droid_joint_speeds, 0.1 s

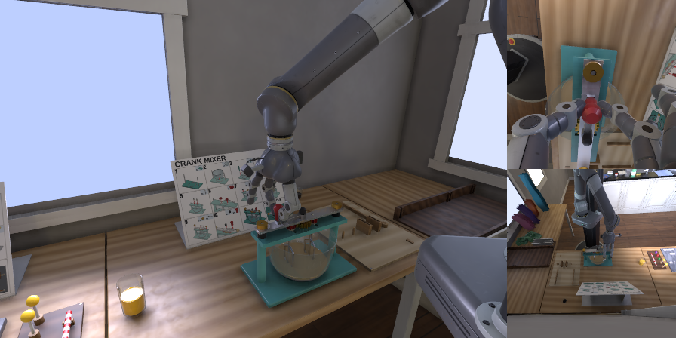R joints -52 21 13 110 -28 57 23, 312 435 1013, 9 -2 -100, 82 57 6, 13, tips 0 -19 175, 30 94 176, 0 17 177, -30 95 176. Torso joints 782. Base. Camera -318 446 1342, 94 8 -32, 9 -100 1

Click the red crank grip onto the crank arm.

[0.01, 0.04, -0.01, 0.02, 0.00, -0.07, 0.03, 1.00, 0.000, 0.009, -0.006, 0.000, 0.000, 0.000, 0.000, -0.016, -0.011, 0.000, 0.000, 0.000, 0.000, 0.000, 0.000, 0.00]
